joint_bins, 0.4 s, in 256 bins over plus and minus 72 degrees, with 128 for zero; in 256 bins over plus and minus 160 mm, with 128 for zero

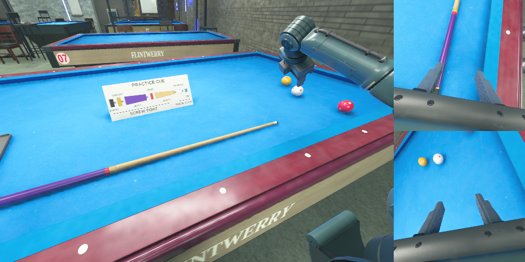R joints 103 71 -85 84 47 -94 -74, 516 -600 225, 32 -65 -69, -90 3 -44, 60. L joints 122 63 -123 78 -38 82 -82, 487 333 155, 0 -61 -79, -100 -1 0, 62. Torso joints 233. Base. Head -24 36. Camera 109 -36 416, 74 -33 -59, -41 -91 0

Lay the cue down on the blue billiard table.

128 128 128 128 128 128 128 139 128 128 128 128 128 128 128 144 128 128 128 128 128 128
